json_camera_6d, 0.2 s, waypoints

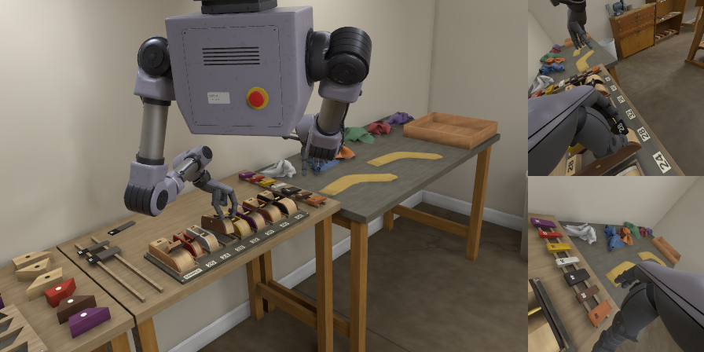R 172 -29 1805, 1 94 35, 38 -32 87, 96, tips 15 -12 123, 26 105 124, 5 106 125, -16 106 122, -40 102 103. L -126 132 1586, 17 98 8, -78 19 -60, 22, tips 16 -29 124, 22 -66 125, 5 -67 127, -12 -43 56, -28 -40 51. Base. Camera 1698, -6 -92 -39
{"right": {"position": [0.172, -0.029, 1.805], "rotation": [-0.925, -0.127, 0.357, 0.379, -0.324, 0.867], "gripper": 0.096, "thumb": [0.015, -0.012, 0.123], "index": [0.026, 0.105, 0.124], "middle": [0.005, 0.106, 0.125], "ring": [-0.016, 0.106, 0.122], "little": [-0.040, 0.102, 0.103]}, "left": {"position": [-0.126, 0.132, 1.586], "rotation": [0.601, -0.037, -0.798, -0.780, 0.188, -0.596], "gripper": 0.022, "thumb": [0.016, -0.029, 0.124], "index": [0.022, -0.066, 0.125], "middle": [0.005, -0.067, 0.127], "ring": [-0.012, -0.043, 0.056], "little": [-0.028, -0.040, 0.051]}, "base": [0.000, 0.000, 0.000]}

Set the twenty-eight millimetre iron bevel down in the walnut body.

{"right": {"position": [0.172, -0.029, 1.805], "rotation": [-0.925, -0.127, 0.358, 0.379, -0.325, 0.866], "gripper": 0.096, "thumb": [0.015, -0.012, 0.123], "index": [0.026, 0.105, 0.124], "middle": [0.005, 0.106, 0.125], "ring": [-0.016, 0.106, 0.122], "little": [-0.040, 0.102, 0.103]}, "left": {"position": [-0.128, 0.137, 1.592], "rotation": [0.629, 0.031, -0.777, -0.760, 0.236, -0.606], "gripper": 0.007, "thumb": [0.024, -0.076, 0.097], "index": [0.020, -0.038, 0.113], "middle": [0.005, -0.038, 0.109], "ring": [-0.012, -0.042, 0.056], "little": [-0.027, -0.040, 0.051]}, "base": [0.000, 0.000, 0.000]}
